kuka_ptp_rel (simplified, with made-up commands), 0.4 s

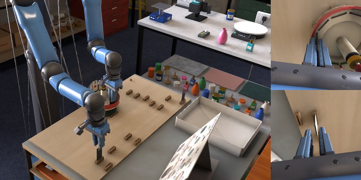R joints 12 32 68 6 -101 -101, 612 -307 121, 0 10 -99, -100 -1 0, 18. L joints -33 12 98 0 -111 113, 436 -12 121, -1 0 -100, -99 17 1, 6. Torso joints 830. Base. Camera 1314 -1081 1066, -48 69 -54, 80 60 6

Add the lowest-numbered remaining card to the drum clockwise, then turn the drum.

L: PTP_REL {A1 3.22, A2 -2.60, A3 3.57, A4 -0.12, A5 -0.84, A6 20.07}
L: GRIP(0.3)
